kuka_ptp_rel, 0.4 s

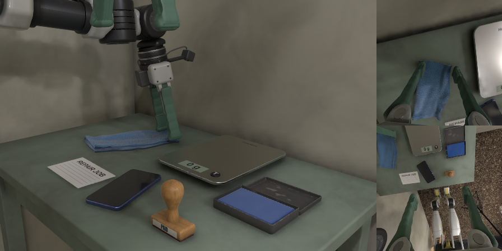R joints 156 -2 -128 101 -45 30 -167, 512 -25 283, 0 0 -100, 0 -100 0, 124. L joints 78 -6 4 38 6 -80 -26, 783 212 25, 15 -11 -98, -39 -92 5, 76. Torso joints 449. Camera 206 -439 292, 67 68 -29, 71 -70 0

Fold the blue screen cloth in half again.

R: PTP_REL {A1 0.04, A2 0.03, A3 0.04, A4 0.11, A5 0.00, A6 -0.05, A7 0.06}
L: PTP_REL {A1 -1.11, A2 0.03, A3 -0.17, A4 3.87, A5 -0.78, A6 -2.98, A7 -1.28}
L: GRIP(73.1)
